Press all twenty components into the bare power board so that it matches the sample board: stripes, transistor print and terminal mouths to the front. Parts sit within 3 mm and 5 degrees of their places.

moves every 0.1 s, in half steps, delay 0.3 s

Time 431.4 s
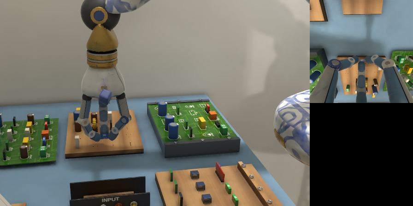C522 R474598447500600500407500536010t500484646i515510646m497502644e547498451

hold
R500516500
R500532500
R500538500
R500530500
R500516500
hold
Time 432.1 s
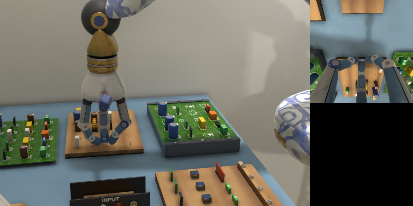C522 R474602446500600500407500536010t500484646i515510646m497503644e546499451

R500500500
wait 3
R501502502
R501508502
R499506503
R498502505
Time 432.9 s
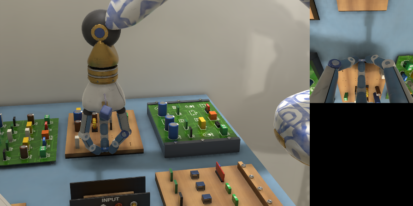C522 R474606446500600500407500536010t500484646i515510646m497503644e545501451

R499500507
R500500509
R498500508
R498498508
R499500507
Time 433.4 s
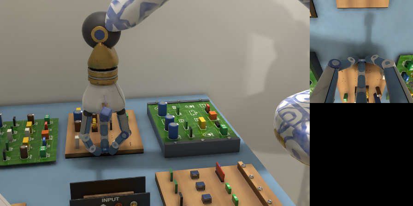C522 R474607448500600500407500536010t500484646i515510646m497503644e544502451

R500500509
R499500510
R499498510t500505498i495494497m502498499
R499500510t500504498i496495498
R499500507m501499500
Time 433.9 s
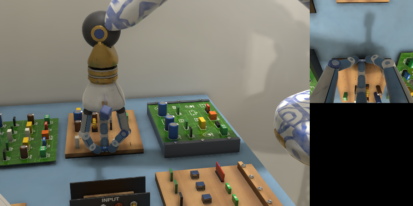C522 R474607449500600500407500536010t500484646i515510646m497502644e544502452

R499500507m499501501
R499498507t500505498i495494497m500501500
R499500507i496495498m500500499
hold
hold
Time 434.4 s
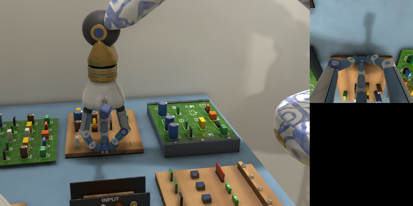C522 R474607452500600500407500536009t500484646i516510646m498501644e543502453

hold
hold
hold
hold
R502498495
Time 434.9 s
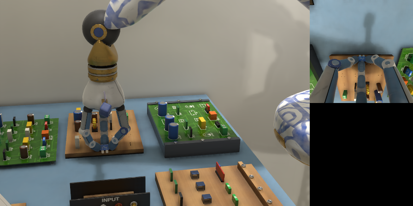C522 R474607452500600500407500536010t500484646i516510646m497502644e543502454

R501498490
R501490490
R500482496
R500482500
R500490500
hold
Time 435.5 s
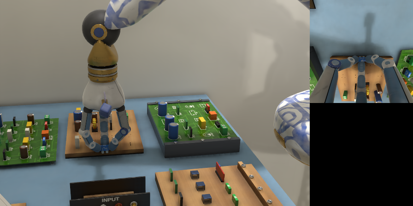C522 R474606451500600500407500536010t500484646i516510646m497502643e544501453

hold
hold
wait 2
R504494503500492500500
R506490503500480500500
R513490507499456503500
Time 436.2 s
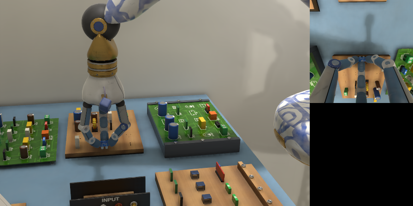C522 R474604451500600500407500536010t500484646i516510646m497502643e545500453

R517496511501434506500
R522498515502422508500t500504499i494494497m501499500
R524498514503416505500t500505498i493494496m502499499
R524498514505414504500t500506498i492493496m503498499
R524500514506414506500t500507497i492492495m503498498
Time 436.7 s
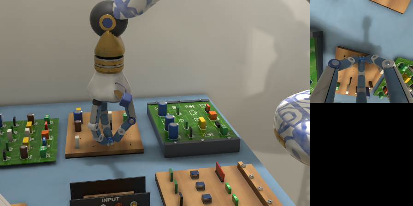C522 R477602453497600500400497499009t500484646i516510646m497502643e547496456

R524500514507414508500t500508497i491491495m504498498
R524498514506416506500t500509496i491490494m505498497
R521502513506428506500
R517508511505442504500e509490516
R510508506504466503500
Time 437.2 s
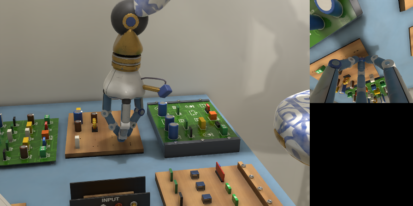C522 R483602456491600499430493428008t500484647i515510646m499500643e551489464

R504506503503486501500
R500502500500496500500
R500502500
R500500500500500500500
hold
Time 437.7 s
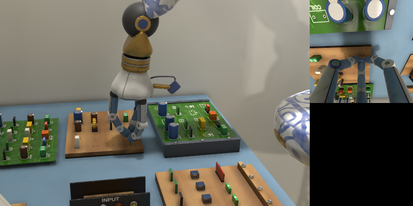C522 R486604458489599498461494408007t500484646i515510646m499500643e553487468

hold
hold
Ri492489495m503499499
hold
hold
R500500500502498495500
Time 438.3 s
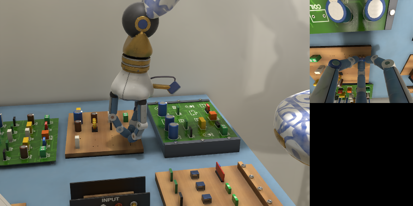C522 R486604458489599498461494408007t500484646i515510646m499500643e553487469

R500500500505498488500t500506497i494492496m500501500
R500502500508498482500
R497504499509496479500i493492496
R497502499506496483500
R499502498505498488500
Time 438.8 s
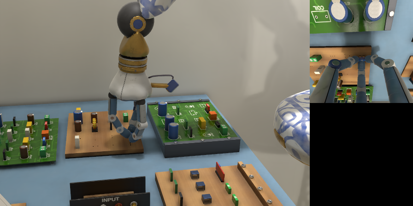C522 R486604458495600500462498408008t500484646i516509646m499501644e552488468

hold
hold
hold
hold
hold
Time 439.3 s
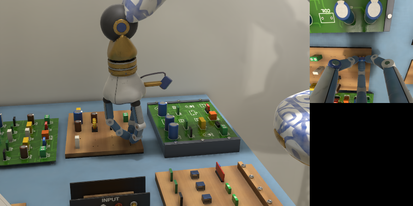C522 R486605458506600505464507407008t500484646i516509646m499501644e547493466

Rm500499499
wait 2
R498500501500504500500
R498500501500508500500
R497502499
R497502499
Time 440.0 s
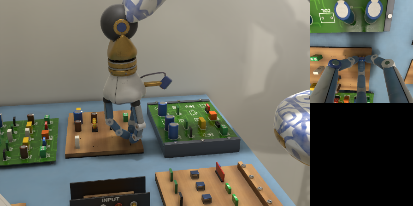C522 R486605458506600505464507407009t500484646i516509646m498501643e547493466

R497502499
R498502501
R500502500
R500502500
R500502500
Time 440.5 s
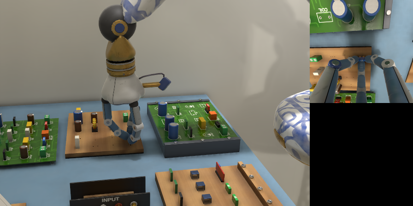C522 R485605458506600505461507408009t500484646i516509646m498501643e547494465

R498502501
R500502500
R500502500
hold
hold
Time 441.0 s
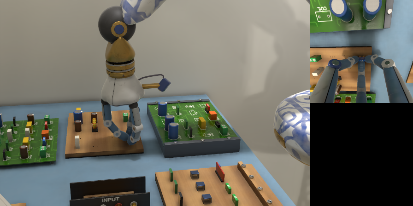C522 R485606458506600505461507408009t500484646i516509646m498501643e546494465

hold
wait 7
R499500498
hold
hold
R500502500
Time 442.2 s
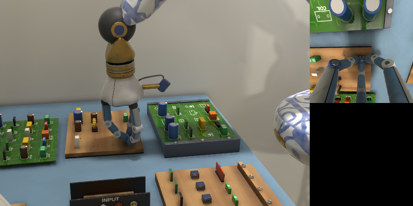C522 R485606458506600505461507408009t500484646i516509646m498501643e546495465

hold
R500502500
R501502502
hold
R500500500
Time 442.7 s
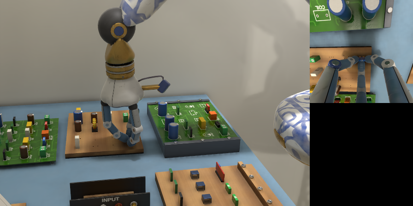C522 R485606458506600505461507408009t500484646i516509646m498501643e546495465

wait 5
R500502500
hold
R501502502
R501502502
hold
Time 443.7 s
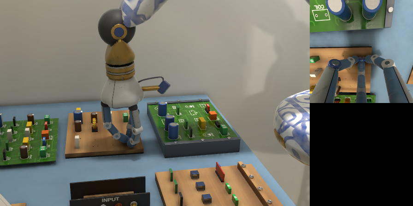C522 R485607458506600505461507408009t500484646i516509646m498501643e546495465

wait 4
Rt500504498i495495497m500500501
Rt500503499i497496498m499501501
Rt500503499
hold
Rt500503499i498497499m499501501
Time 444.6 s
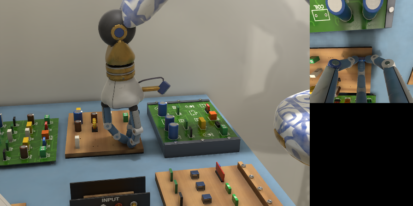C522 R485607458506600505461507408009t500483646i516510646m498501644e546495465

Rt500502499m498501501
Ri499498499
Ri499498500
hold
Rm499500501
Rt500501500i500499500
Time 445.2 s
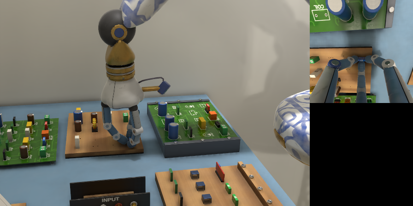C522 R485607458506600505461507408011t500483647i516510646m496503645e546495465

Rm500500499
Rt500499500i501500500m500500499
Ri501501500m499501500
Rt500498499i502501500m498502500
Rt500498499i503502500m497502500
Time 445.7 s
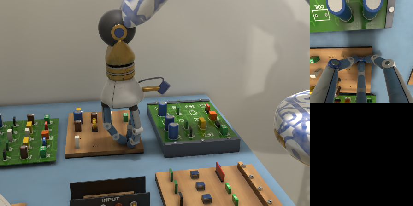C522 R485607458506600505461507408012t500482647i516510646m495503646e546495465

Rt500495500i506504501m493504501
Rt500496500i508504501m488507501
Rt500499500i508504501m489506501
Ri507503501m491505501
Ri506502501m493503501
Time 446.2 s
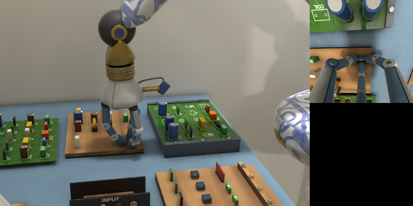C522 R485607458506600505461507408019t500479646i518511646m492505645e546495465

Rm494503501
Rm495503502
Ri502501501
hold
Ri501501501
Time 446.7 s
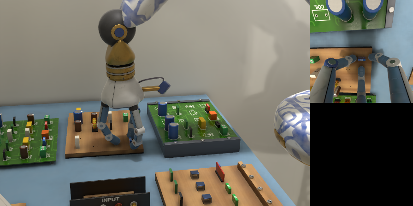C522 R485607458506600505461507408033t500477647i525514646m481511646e546495465

Ri500500501
Rm496502502
Ri499500501
hold
Ri499500500m497502502
hold
Ri499500500
R498502501i498499500
R500500500
R500498500500502500500i498499499
R500484500500510500500
R500470500501520502500i498499499
R503470501500544504500i498499500m501499499
R506480499498566505500i497498500m503499499
R507490501498580505500
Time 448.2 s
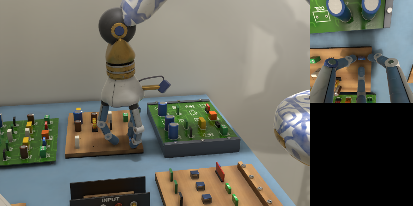C522 R485606458506600504458507410033t500477647i523513647m478513648e546494465

R505496502498584505500m502499499
R504498500497580506500
R504500500497570506500
R504500500497548504500
R502500499498526501500
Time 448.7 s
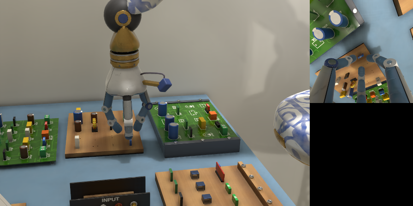C522 R486601458503600502414503448030t500477647i520511646m480512647e550490462

R501500502500510500500
R501500502500504500500
R500498500
hold
hold
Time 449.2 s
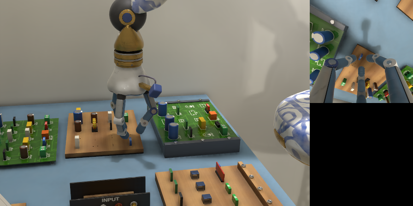C522 R487601458500600500401500485029t500477647i520511646m481511646e552489460

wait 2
R502502499t500505500i496498500m504498500
hold
R500508500t500504500i496498500m504498500
R500514500t500503499i496498498m504497498
R499520498t500501500i499499500m501499500
R500524500t500503499i497498499m503498499
